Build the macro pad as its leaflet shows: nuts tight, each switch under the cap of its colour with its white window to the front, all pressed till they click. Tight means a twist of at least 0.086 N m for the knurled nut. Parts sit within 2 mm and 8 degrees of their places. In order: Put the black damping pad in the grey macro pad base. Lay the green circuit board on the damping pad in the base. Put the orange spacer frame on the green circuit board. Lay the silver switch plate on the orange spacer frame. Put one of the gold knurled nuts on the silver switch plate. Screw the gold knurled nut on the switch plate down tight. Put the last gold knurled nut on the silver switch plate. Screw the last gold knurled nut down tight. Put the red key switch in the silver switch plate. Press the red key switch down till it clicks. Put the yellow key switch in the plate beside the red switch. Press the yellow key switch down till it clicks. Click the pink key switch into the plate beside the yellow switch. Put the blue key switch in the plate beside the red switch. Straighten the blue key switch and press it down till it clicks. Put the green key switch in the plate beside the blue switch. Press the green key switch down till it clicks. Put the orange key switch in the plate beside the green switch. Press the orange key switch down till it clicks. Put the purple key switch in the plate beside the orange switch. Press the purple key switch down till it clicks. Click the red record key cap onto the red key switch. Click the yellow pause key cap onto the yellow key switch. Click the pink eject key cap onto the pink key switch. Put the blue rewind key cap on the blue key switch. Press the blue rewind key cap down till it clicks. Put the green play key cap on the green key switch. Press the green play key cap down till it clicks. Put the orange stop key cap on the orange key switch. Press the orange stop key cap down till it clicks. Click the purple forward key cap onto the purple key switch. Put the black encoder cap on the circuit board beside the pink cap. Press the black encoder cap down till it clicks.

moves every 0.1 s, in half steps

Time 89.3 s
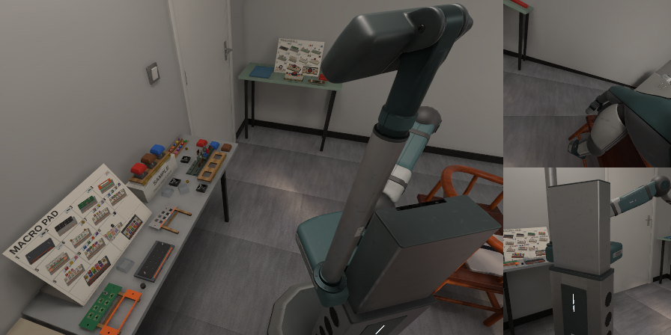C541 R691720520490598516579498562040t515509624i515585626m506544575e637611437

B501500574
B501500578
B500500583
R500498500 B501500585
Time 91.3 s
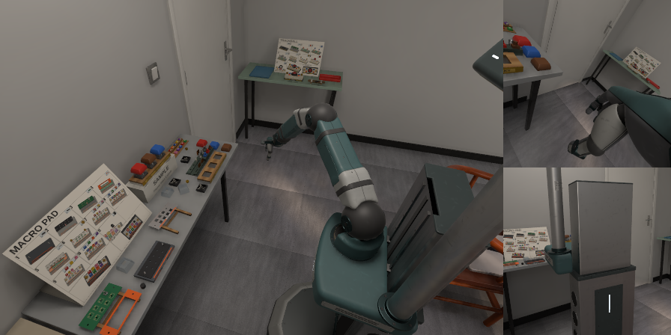C541 R521720534481598501495498600040t515509624i515585626m506544575e556611442

R503498500 B501499506
R502500501 B502499506
B503499514
B505499524
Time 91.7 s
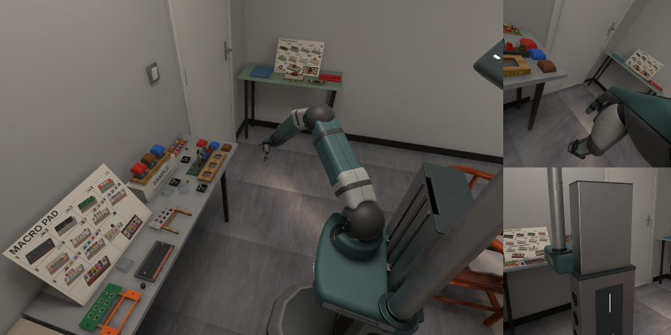C541 R516719532481598500492498600040t515509624i515585626m506544575e554611441

R498500499 B507499533
B510500542
R498500499 B511500551
R498500499 B513500559
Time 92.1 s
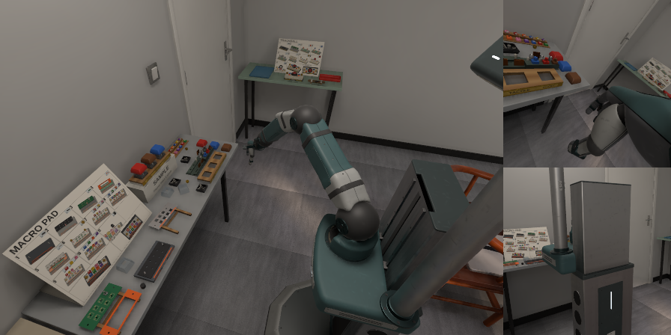C541 R493720523481598498480498598040t515509624i515585626m506544575e543611438

B514500566
R498500499 B516500573
B517501580
R498498499 B518501586
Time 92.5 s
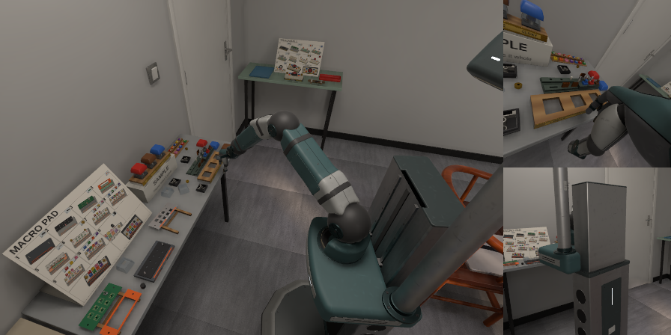C541 R463720506481598495464498593040t515509624i515585626m506544575e524611429

B519501590
B520501592
B520501595
R498500499 B520502596
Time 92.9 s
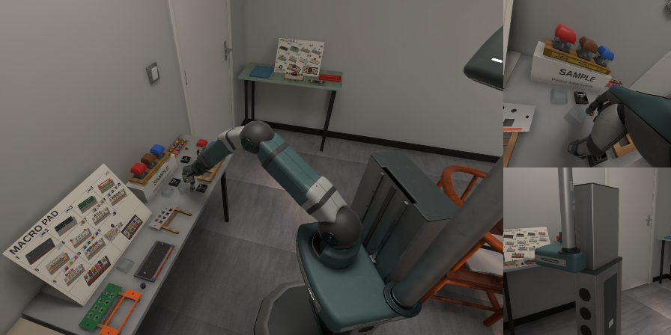C541 R421719468483598490440498580040t515509624i515585626m506544575e503611413

B521502597
B521502594
B520502592
B519502588
